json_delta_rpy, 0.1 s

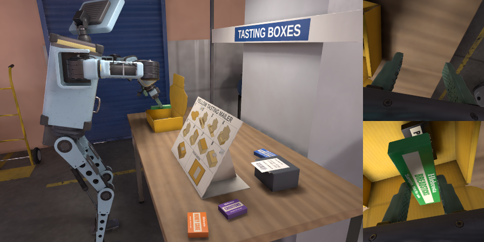R 471 41 926, 45 -2 -89, 6 100 0, 41. L 409 246 971, 18 0 -98, -1 100 0, 60. Base. Camera 147 -1505 1326, 28 91 -31, 95 -30 -4

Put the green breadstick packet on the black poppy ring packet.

{"right": {"grip": 0.30}}
